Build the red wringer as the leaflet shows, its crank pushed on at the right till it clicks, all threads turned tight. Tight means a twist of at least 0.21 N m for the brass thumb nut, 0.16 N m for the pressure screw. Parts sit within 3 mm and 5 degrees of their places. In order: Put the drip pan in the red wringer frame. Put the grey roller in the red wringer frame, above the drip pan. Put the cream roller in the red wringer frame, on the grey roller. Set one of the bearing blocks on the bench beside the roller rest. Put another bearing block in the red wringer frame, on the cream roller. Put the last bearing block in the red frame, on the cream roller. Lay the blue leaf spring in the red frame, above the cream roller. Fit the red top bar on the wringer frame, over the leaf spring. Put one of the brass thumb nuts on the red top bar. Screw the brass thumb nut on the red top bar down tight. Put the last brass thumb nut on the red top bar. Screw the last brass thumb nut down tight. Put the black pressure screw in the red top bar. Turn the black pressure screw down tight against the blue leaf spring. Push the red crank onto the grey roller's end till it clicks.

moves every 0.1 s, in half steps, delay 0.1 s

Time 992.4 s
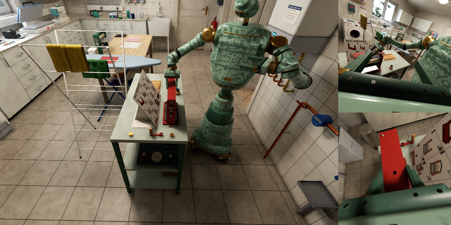C540 R505653497498572431400500502056e516631604 L604587465425507566565490575110e701617463

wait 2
R506496503
R506496503497502500500
R507496504496502499500
hold
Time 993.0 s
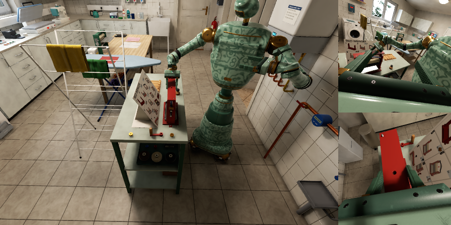C540 R505653497498572430400499502056e517631604 L604587465425507566565490575110e701617463

hold
R507496504496504499500
hold
hold
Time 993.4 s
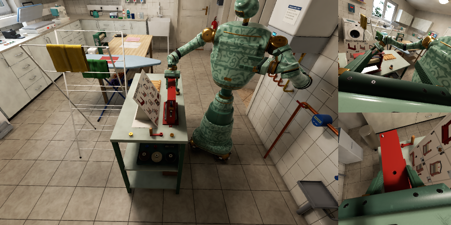C540 R505653497497571429400499503056e517631605 L604587465425507566565490575110e701617463

hold
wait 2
R503492503497498500500
R501492501
R501492501497496500500
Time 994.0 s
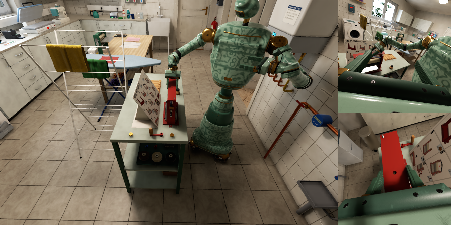C540 R506653497497571429400500505056e517632605 L604587465425507566565490575110e701617463

R499492501496496499500
hold
R501492501496498502500
R501492501496498502500
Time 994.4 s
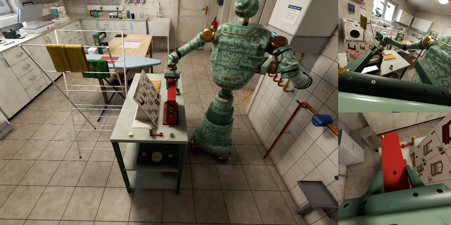C540 R505653497498570428400500503056e517632605 L604587465425507566565490575110e701617463

hold
R503492503496498499500
R503492503496498499500
hold
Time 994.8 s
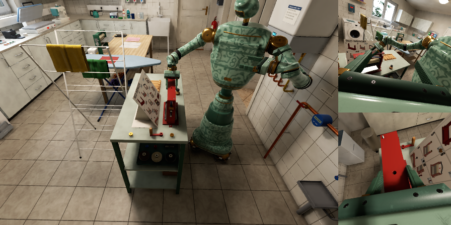C540 R505653496499569427400500502056e518632606 L604587465425507566565490575110e701617463

R503492503497498500500
hold
R503492503497498500500
hold
hold
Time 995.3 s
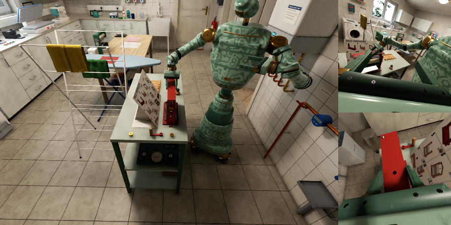C540 R505653496499568426400500501056e518632606 L604587465425507566565490575110e701617463

R503494503497498500500
R503498503494500500500
R503502503494500500500
R503506503494500500500
